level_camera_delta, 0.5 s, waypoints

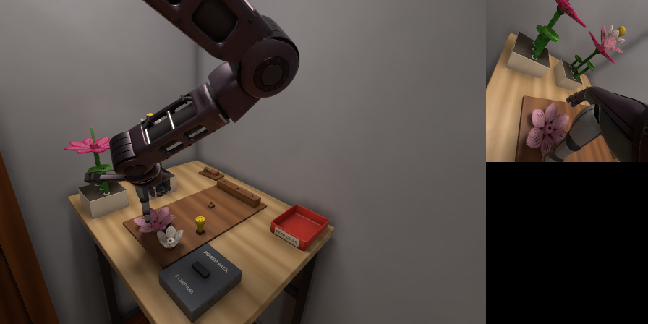R -195 327 483, 6 100 6, -15 -5 99, 81, tips 13 -11 103, 20 89 104, 5 89 105, -9 34 55, -18 33 50. Base. Camera 402, 3 38 92, 100 -7 0

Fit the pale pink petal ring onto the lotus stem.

R502531503500501501500t500500500i500499500m500500500l501500499 B500500500
